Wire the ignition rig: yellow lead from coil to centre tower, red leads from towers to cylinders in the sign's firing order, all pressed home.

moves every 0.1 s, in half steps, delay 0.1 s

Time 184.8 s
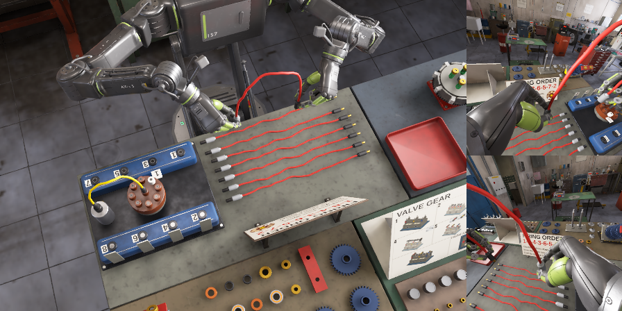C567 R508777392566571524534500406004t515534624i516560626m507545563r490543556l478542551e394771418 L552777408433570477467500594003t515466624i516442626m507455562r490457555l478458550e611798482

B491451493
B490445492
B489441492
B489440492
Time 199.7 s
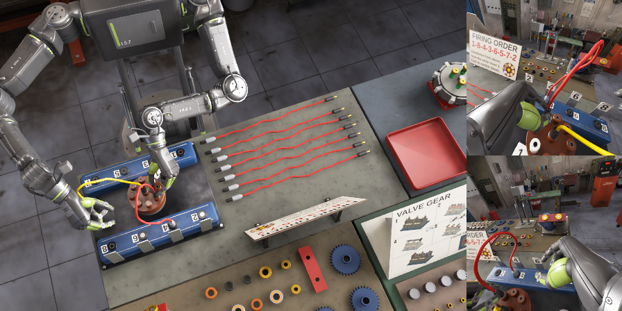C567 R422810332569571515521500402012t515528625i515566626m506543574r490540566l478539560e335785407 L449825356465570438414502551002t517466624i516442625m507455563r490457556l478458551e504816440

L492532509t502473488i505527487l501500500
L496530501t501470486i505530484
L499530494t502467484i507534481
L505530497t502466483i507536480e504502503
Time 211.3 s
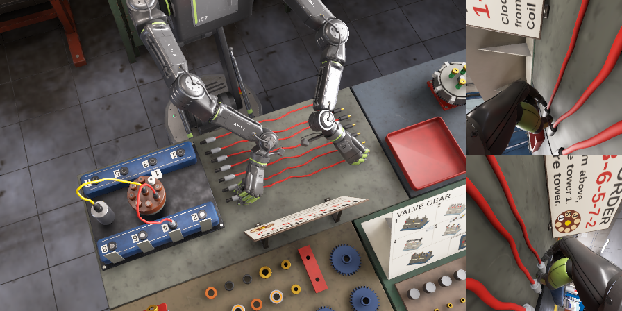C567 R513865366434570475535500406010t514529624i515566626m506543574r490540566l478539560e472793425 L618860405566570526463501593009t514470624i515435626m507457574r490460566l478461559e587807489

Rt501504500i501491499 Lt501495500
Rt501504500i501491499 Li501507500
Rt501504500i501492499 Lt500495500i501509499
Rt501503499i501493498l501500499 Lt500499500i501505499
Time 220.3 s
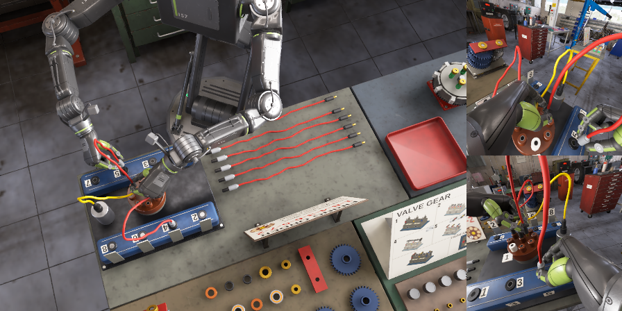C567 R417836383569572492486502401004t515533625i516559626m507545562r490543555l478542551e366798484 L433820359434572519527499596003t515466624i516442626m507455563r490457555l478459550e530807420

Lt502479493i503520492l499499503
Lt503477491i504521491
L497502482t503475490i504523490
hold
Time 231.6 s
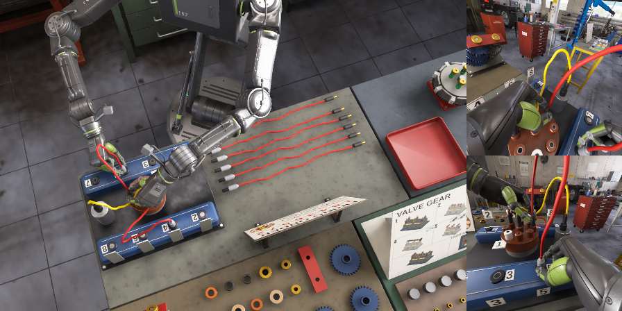C567 R417846383558579479487483402001t519538623i516562626m507545562r490543555l478542551e365802486 L430826355435573520527498596001t517464624i517442626m507455563r490457555l479458550e523807421

R501514502 L504526505
R503498497 L502508504
R503496497 L501506502
L503506503
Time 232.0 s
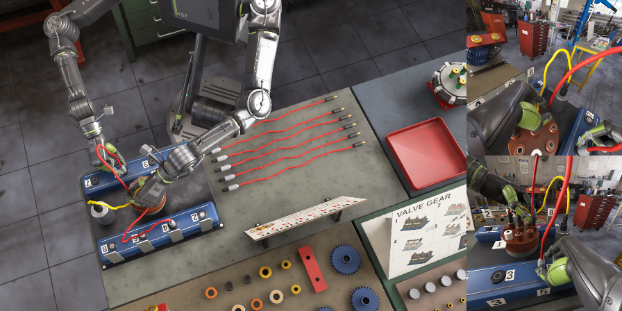C567 R417846383557580480487485402001t518537623i516561626m507545562r490543555l478542551e365801486 L430825355436574521526496596001t515464624i517442626m507455563r490457555l479458550e522806421

Rt503533483i507462479
hold
Rt502526489i505470487
Rt500509497i501489497 Lt504472488i505528486m500500502r500501502
Rt500499500i500501500 Lt502491497i501509496m500500504r500502506l501502505
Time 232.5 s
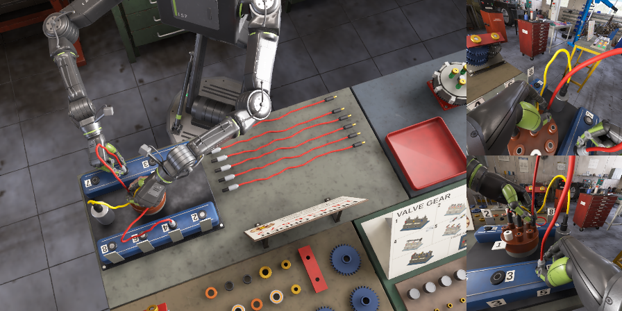C567 R417846383557580481487486402002t517536623i516561626m507545562r490543555l478542551e365801486 L430825355436574521526495596001t514464624i517442626m507455563r490457556l478458550e523806421

Rt500497500i499503500 Lt501505500i499495499m500502508r500501506l501503506
Rt500496500i500505500 Lt501507500i499493499m499501510r500502508l500502508
Rt499494500i500505499m500499505r500498504l500498504 Lt501507500i499493500m499500509l499501507
Rt498494500i500503499m500499504l500499503 Lt500505500i499494500m499499507
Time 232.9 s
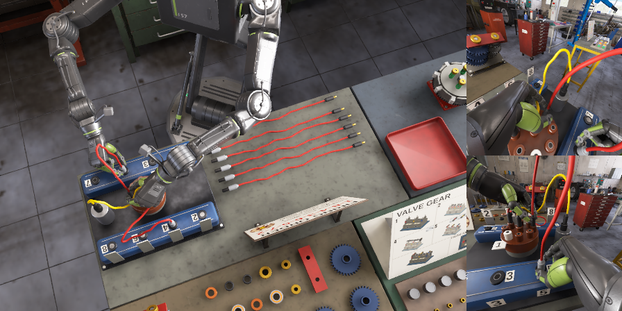C567 R417846383557580481487486402008t517532624i515565626m507545562r490543556l478542551e365801486 L430825355436574521527495596007t515469624i516438625m506457571r490459563l479461556e523806421

Rt498497500m500499508r500498507l501498506 Lt500501500i499495501m500499505r500500502l499500505
Ri499499500m500500505r500499504l501499503 Lm500499504
R502496499t499500501l500500502 L501510502i499497501l499500504
R498490501m500500502r500500502l500500502 L505502502e506496498
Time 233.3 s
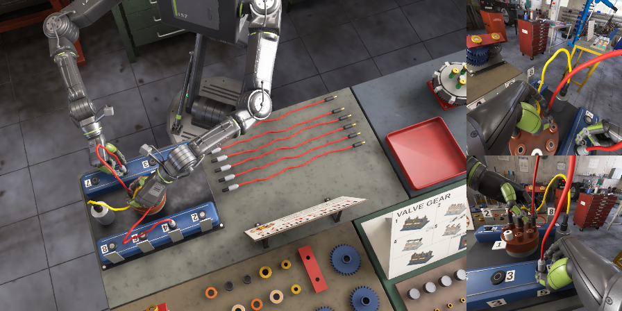C567 R417846383557580481487486402012t515528624i515567626m507544570r490541562l479539556e365801486 L430825355436574521527495596012t515472624i515434625m506457575r490459566l479461560e523806420

R477460512i500499500m499500502r500500502 L533478497i499499500l499499503
R456432530r500500502 L564454492m500499501l499499502
R460414550m500500502r500500502l501500502 L591450504i499500500l499500501
R477410564m500500502e462456553 L610460522t500495499i501506499m500500498r500500499l500500497
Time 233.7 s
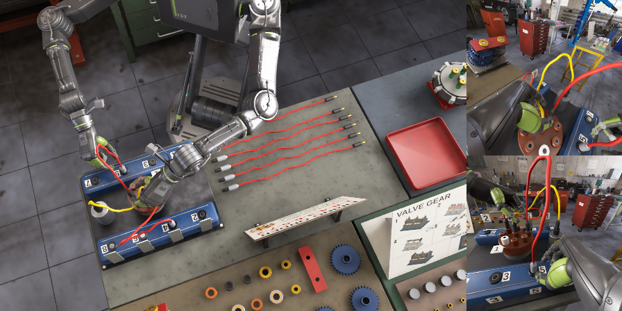C567 R410837386557580481486486402012t515528625i515566626m506544572r490541564l478539558e361797490 L437819354436573522527494596014t516473624i515432626m506456577r490459567l479461563e528804419

R497408569502500504500e468452551 L621472537499500498500t498486496i502515496m500501497r500500497
R511406565504502509500r500499501e477452538 L616476542499500494500t500480494i503521493m500501497l501500497
R522404545508504518500e494444502 L616462531496498485500t499503501i499501499m500500499r500500501
R533402521512506528500e511434469 L629442516492496475500t499510503i499506498e557478506
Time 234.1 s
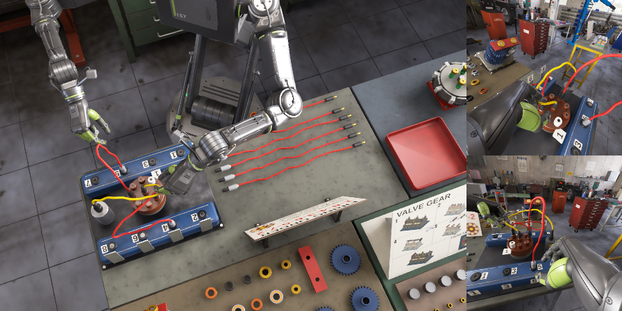C567 R407817400553583481485487402012t515528625i515566626m506544574r490540566l479539559e354787501 L454817364439575524529493595001t516458620i517427627m506457574r490459564l479461560e548806422

R551404502515506535500 L646424504486494469500i497516497e570440505
R514518503495498493500 L513498501501498506500i494531496e489498496 B500500500
R501554508 L493504490i490543494 B500500501
Li490549492
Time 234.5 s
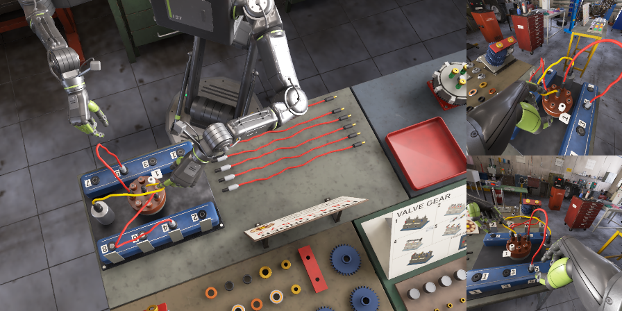C567 R407814400548586483484490402012t515528625i515566626m506544574r490540566l479539559e355779498 L460815368450582528536490593026t515471624i527404627m506456574r490459566l479461560e554803422

R505492507 Li496546489
Li503539488
L527490492i505541487
L528490494i507540487
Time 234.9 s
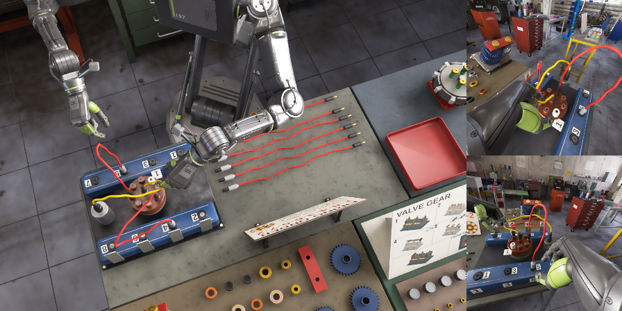C567 R408813401549585481485488402012t515528625i515566626m506544574r490540566l479539559e353783502 L454816367444578528535492593016t515471624i513424627m506456574r490459566l479461560e549806422

L530488498i507538486
L529488501
L526488500
hold
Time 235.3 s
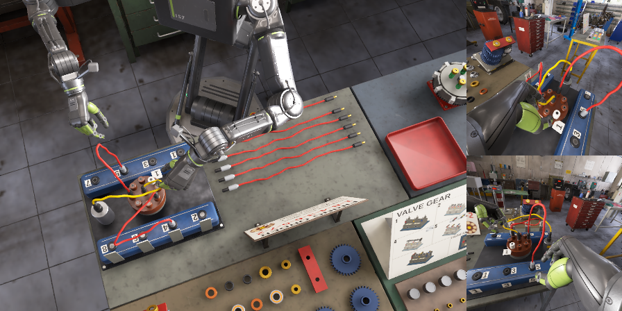C567 R408813401549585481485488402012t515528625i515566626m506544574r490540566l479539559e353783502 L454816367443578527534492594013t515471624i515430627m506456574r490459566l479461560e549807422

L525488498
L523490499
hold
L522488501
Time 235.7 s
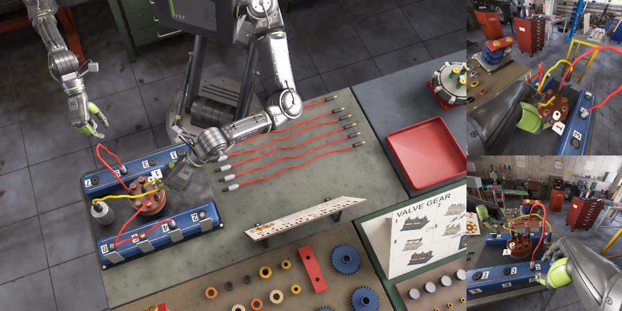C567 R408813401549585481485488402012t515528625i515566626m506544574r490540566l479539559e353783502 L453817366443578526533493594012t515471624i515433626m506456574r490459566l479461560e548807422

L519488498
L512488493
L509484490
L508482488
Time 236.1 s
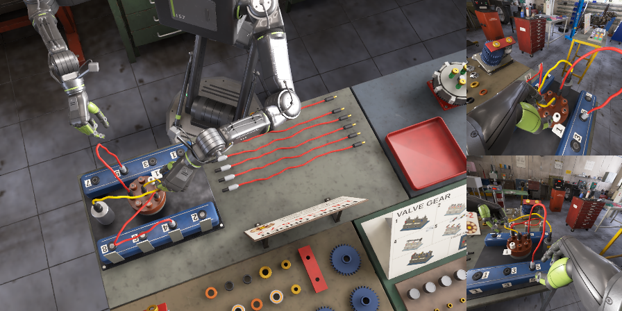C567 R408813401549585481485488402012t515528625i515566626m506544574r490540566l479539559e353783502 L452816365443578526532493594009t515471624i515438625m506456574r490459566l479461560e546806421

L509476490i505525489
L509468492i504522489
L512458493i504520490
L515448494i503518491
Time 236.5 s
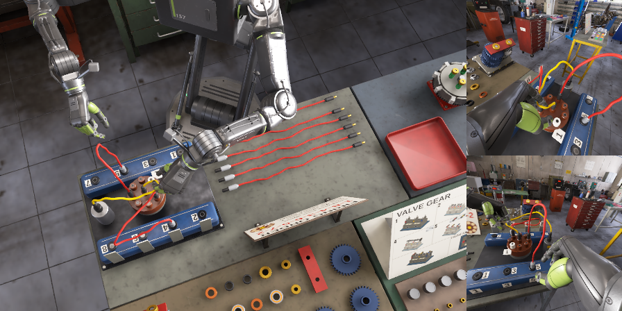C567 R408813401549585481485488402012t515528625i515566626m506544574r490540566l479539559e353783502 L451814362444579526532492594007t515471624i518442624m506456574r490459566l479461560e543804420

L516434497i500518491e495464489
L520420500i501518491
L526408500i502519491
L529396502
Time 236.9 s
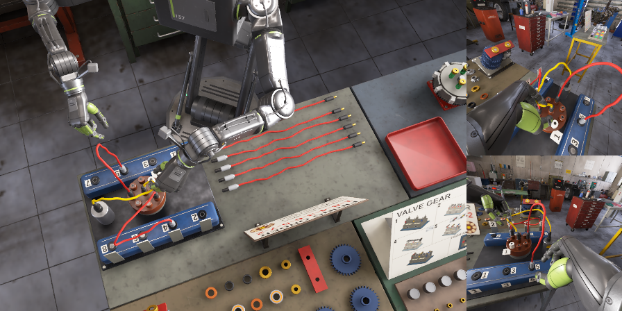C567 R407814400549585482484488402012t515528625i515566626m506544574r490540566l479539559e353783502 L449809363446580528533489594011t515471624i514434626m506456574r490459566l479461560e541800418

L510494507498500501500i504526490
L511500504497500503500i504529489
L519478503i504525489
Li503522490
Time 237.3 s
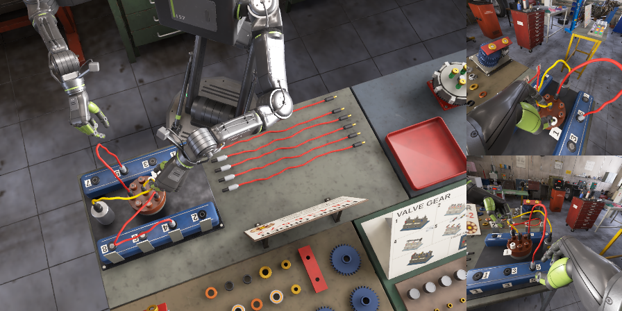C567 R408813401549585481485487402012t515528625i515566626m506544574r490540566l479539559e353783502 L450810364448580531534486593011t515471624i515435626m506456574r490459566l479461560e540800418

hold
hold
hold
Li503522491
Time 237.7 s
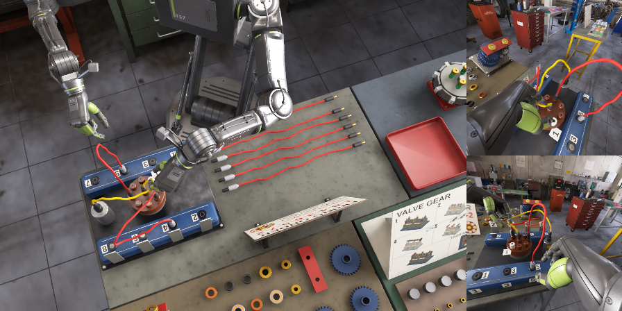C567 R408814400549585482485488402012t515528625i515566626m506544574r490540566l479539559e353783502 L449811364448580530534487593010t515471624i515436625m506456574r490459566l479461560e539800418

L513474505
L509478507
L507482512i503522491
L504484518i503521491
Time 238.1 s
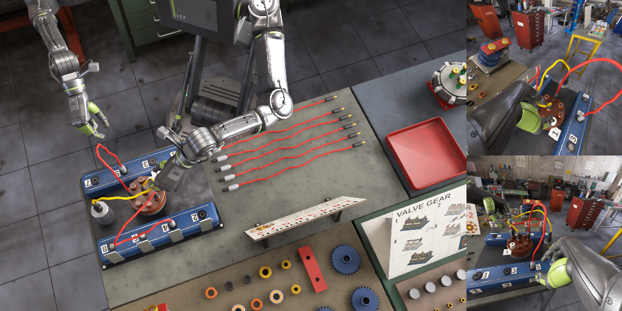C567 R408813401549585481485488402012t515528625i515566626m506544574r490540566l479539559e353783502 L449811364448580530533487593010t515471624i515437625m506456574r490459566l479461560e539800418

L501484522
L500484520
L501484517
L504484514i502520491
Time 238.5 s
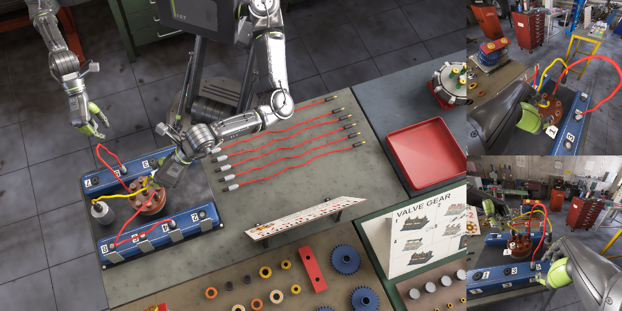C567 R408813400549585481485488402012t515528625i515566626m506544574r490540566l479539559e353783502 L448812367447580529533488594010t515471624i515437625m506456574r490459566l479461560e540801419

hold
Li502519492
hold
Li501502498
Li506478502
Li506474502
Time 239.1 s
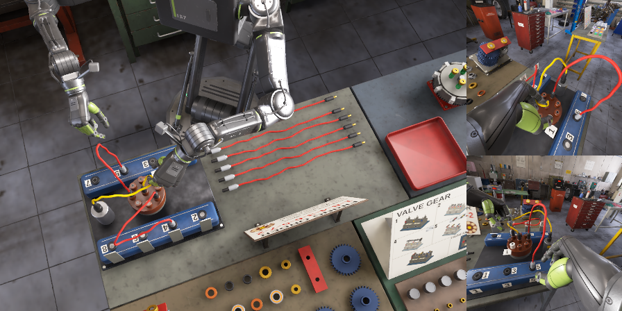C567 R408813401549585481485488402012t515528625i515566626m506544574r490540566l479539559e353783502 L447812367447580529533488594011t515471624i515435625m506456574r490459566l479461560e540802419

Li505479501
Li503486499
Li502488499
Li502489499
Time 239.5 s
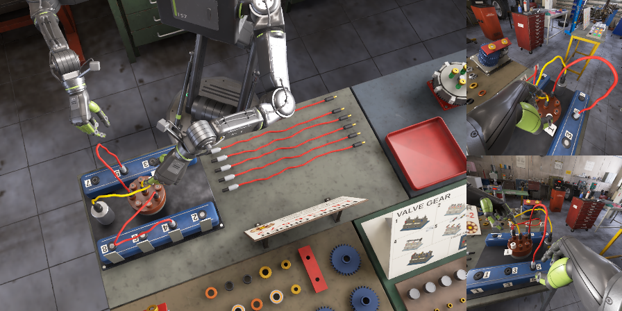C567 R408813401549585481485487402012t515528625i515566626m506544574r490540566l479539559e353783502 L448810368447580529533488594023t515471624i519411627m506456574r490459566l479461560e540801419

Li501491499
Li500493498
Li500495498
hold
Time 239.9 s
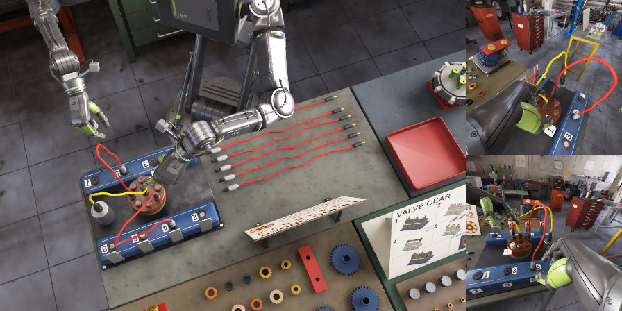C567 R408813401549585481485488402012t515528625i515566626m506544574r490540566l479539559e353783502 L448810368447579529533488594029t515471624i521398625m506456574r490459566l479461560e540801419

hold
L500496509
L496492517
L495488524
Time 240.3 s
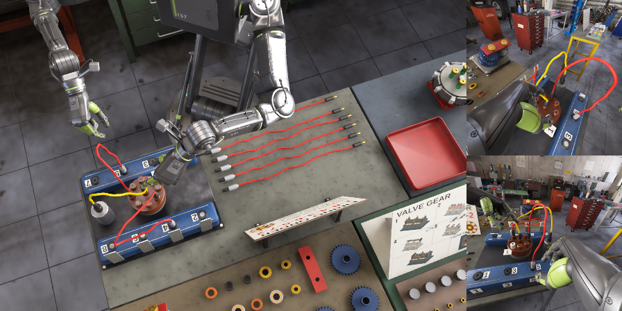C567 R408813401549585481485487402012t515528625i515566626m506544574r490540566l479539559e353783502 L448810369446579529533488594029t515471624i521398625m506456574r490459566l479461560e540801419

L499484527
L503482527
L505484522
L504490514
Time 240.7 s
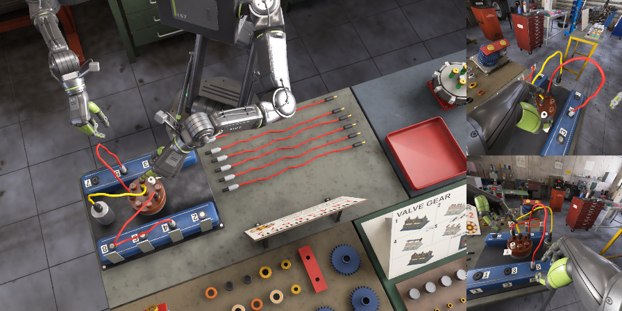C567 R408813401549585481485487402012t515528625i515566626m506544574r490540566l479539559e353783502 L447807374447580529533488594029t515471624i521398625m506456574r490459566l479461560e541801419

hold
hold
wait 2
L501496502
L499496503
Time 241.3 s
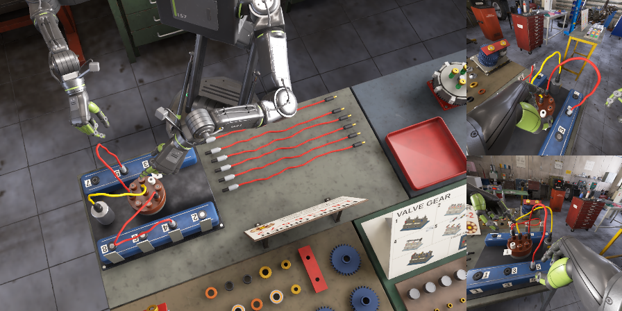C567 R408813401549585481485487402012t515528625i515566626m506544574r490540566l479539559e353783502 L447806375447580529533488594029t515471624i521398625m506456574r490459566l479461560e542801419

hold
hold
hold
L513478494495486504500t500503500i494511500
L522460486490472507500
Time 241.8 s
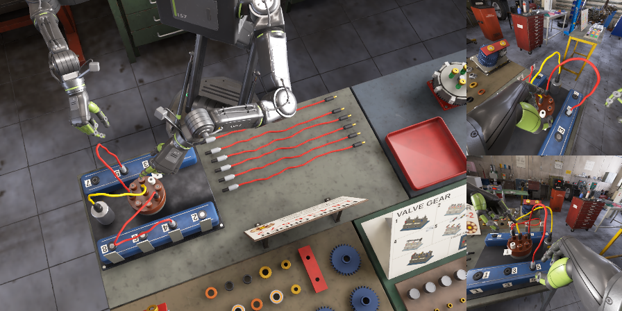C567 R408813401549585481485487402012t515528625i515566626m506544574r490540566l479539559e353783502 L447806375447580529533488594029t515471624i521398625m506456574r490459566l479461560e542801419

L525456478488466507500t500502500e522488501
L522462471489466509500i499509499e513486499
L518472455492466508500i500510500
L513482440493464505500i500511500
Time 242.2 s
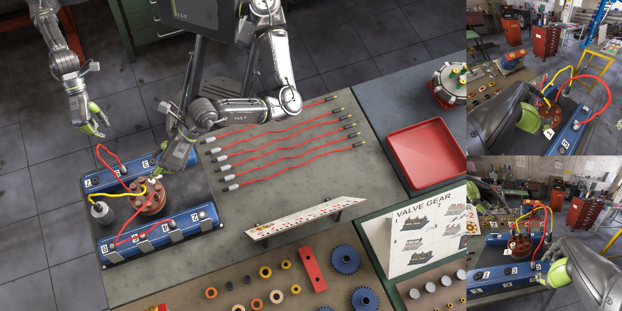C567 R408813401549585481485487402012t515528625i515566626m506544574r490540566l479539559e353783502 L451798369438578509511497599025t515474624i515411626m506456574r490459566l479461560e546799419

L507494425497464503500i500512500
L500502415497464503500i500512500
L490518413499464503500t500501500i500506500
L477534416499466503500t502486496i502513497m500500499r500500498l500500499
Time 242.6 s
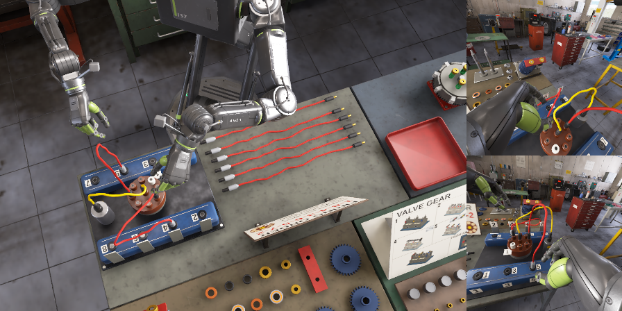C567 R408813401549585481485488402012t515528625i515566626m506544574r490540566l479539559e353783502 L452796353435575490485500599018t515473624i515426626m506456574r490459566l479461560e539797418

L456550434499474503500t501500500i500505500m500500501r499500500l500500499
L442562453498482501500t501489497i501513497m500500499r500500499
L442568471499488498500t499507502i499498501m500500501r500500501l500500501e423504509
L449566483500492500500e432504510
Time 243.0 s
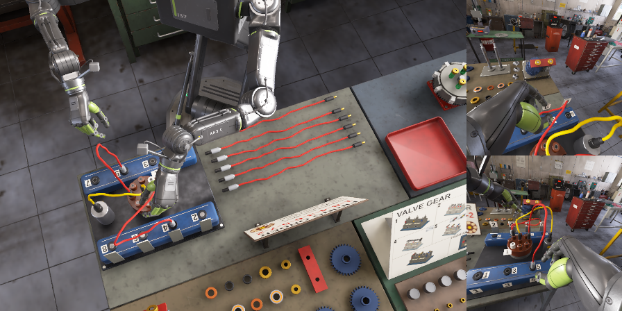C567 R408813401549585481485488402012t515528625i515566626m506544574r490540566l479539559e353783502 L444806337437574478466500594008t516468623i516435625m506456574r490460566l479461559e523797417

L464552492
L477540497
L492520501
L499506503t500501500
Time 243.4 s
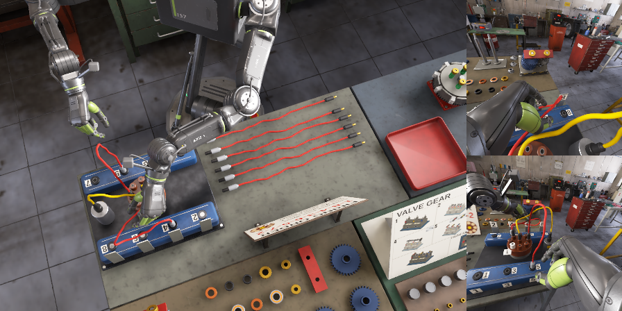C567 R408813401549585481484487402012t515528625i515566626m506544574r490540566l479539559e353783502 L435818334438574475463500593013t515473625i515433625m506456575r490460566l479461560e513798419

hold
L503498503t500501500
Lt500495500i500504500
hold
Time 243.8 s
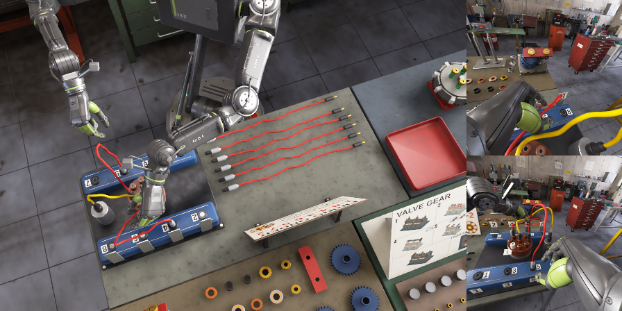C567 R408813401549585481485487402012t515528625i515566626m506544574r490540566l479539559e353783502 L434819334438574475463500593014t515473624i515433625m506456575r490460566l479461560e513799420

Lt500495500
Lt500495500i500504500
Lt500495500i500504500
Lt500495500i500504500
